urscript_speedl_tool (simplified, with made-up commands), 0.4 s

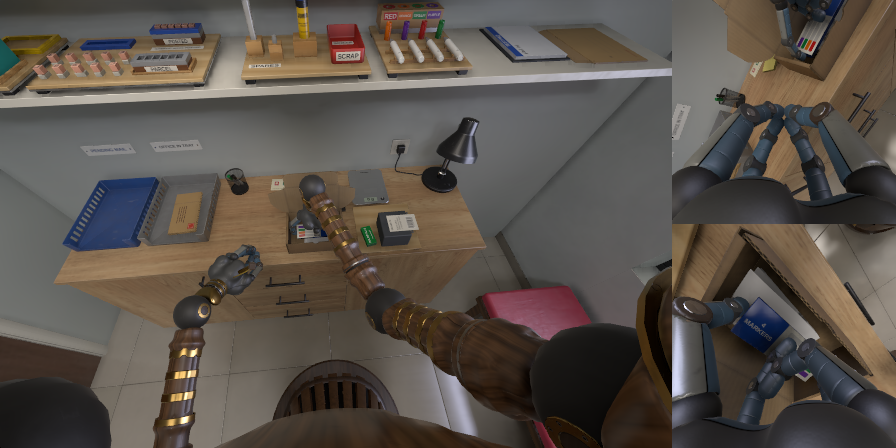R -75 877 579, -1 99 10, -100 0 -8, 146, tips 0 -76 179, -25 0 114, -1 90 181, 10 0 161. L -286 786 421, 22 50 84, 95 7 -29, 7, tips 0 14 179, 13 0 179, 0 -13 180, -13 0 180. Base. Head -5 55. Camera 1755, 0 82 57, 100 0 0

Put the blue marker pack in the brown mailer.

right: speedl(in_tool([0.007, 0.001, 0.073, 0.00, 0.00, 0.00]), a=5)
right: rq_move(85)
right: set_thumb([0.000, 0.000, 0.000])
right: set_index([0.000, 0.000, 0.000])
right: set_middle([0.000, 0.000, 0.000])
right: set_ring([0.000, 0.000, 0.000])
left: speedl(in_tool([0.000, 0.000, 0.000, 0.00, 0.00, 0.00]), a=5)
left: rq_move(248)
left: set_thumb([0.000, 0.000, 0.000])
left: set_index([0.000, 0.000, 0.000])
left: set_middle([0.000, 0.000, 0.000])
left: set_ring([0.000, 0.000, 0.000])
set_base([0.000, 0.000, 0.000])
set_head([0.00, 0.00])
